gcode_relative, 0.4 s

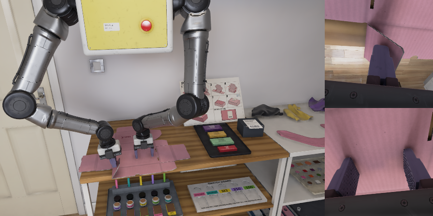R 155 -7 15, 0 0 -100, 14 -99 0, 70. L 28 122 54, 3 -15 -99, 13 -98 15, 0. Base. Camera -875 -98 677, 93 -1 -37, -2 -100 -3

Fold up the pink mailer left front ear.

T1 G91 G1 X0.0 Y0.0 Z0.0 A0.0 B0.0 C0.0 S70.0
T2 G91 G1 X2.0 Y-16.6 Z-26.3 A-3.9 B-0.4 C0.1 S0.2
